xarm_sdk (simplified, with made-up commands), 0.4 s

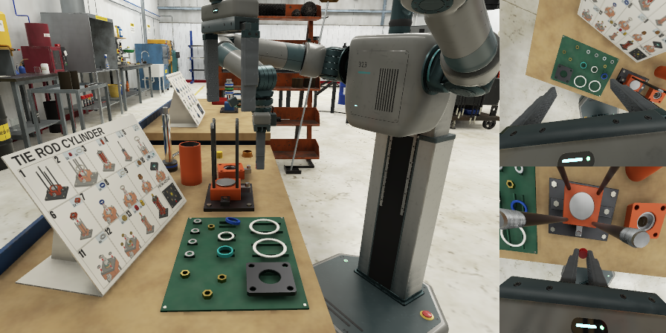R 477 -121 105, -1 -1 -100, -50 -86 1, 19. L 718 126 346, 0 0 -100, 0 -100 0, 128. Base. Camera 1016 679 430, -50 -80 -33, -85 53 1
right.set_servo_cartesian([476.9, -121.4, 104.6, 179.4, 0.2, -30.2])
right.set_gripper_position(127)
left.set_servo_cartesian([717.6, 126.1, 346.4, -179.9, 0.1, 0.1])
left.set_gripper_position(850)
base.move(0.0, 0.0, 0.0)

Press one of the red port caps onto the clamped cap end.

right.set_servo_cartesian([512.5, -123.5, 74.4, 180.1, 0.1, -30.2])
right.set_gripper_position(1)
left.set_servo_cartesian([717.6, 125.7, 346.3, -179.9, 0.1, 0.1])
base.move(0.2, 0.0, 0.0)
